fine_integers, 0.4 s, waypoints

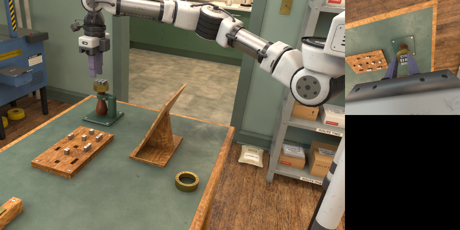R 879 158 165, 0 0 -100, 26 -97 0, 26. Base. Camera 169 831 497, 46 -77 -44, -83 -55 8
87937,15830,16481,-31148,-4053,-42,2601,0,0,0

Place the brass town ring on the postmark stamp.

80126,19274,21194,-28662,-12416,37,7245,-9,5,0
